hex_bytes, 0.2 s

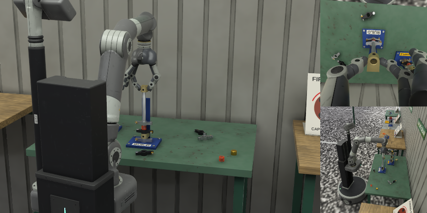R -69 481 2045, -1 100 2, -97 -1 23, 25, tips 0 -25 176, 30 95 176, 0 23 178, -30 94 176. Base. Camera 757, 0 27 96, 100 -1 0

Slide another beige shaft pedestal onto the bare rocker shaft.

8007FE83E800800800EE5800800800800800800800800800800800800800800800
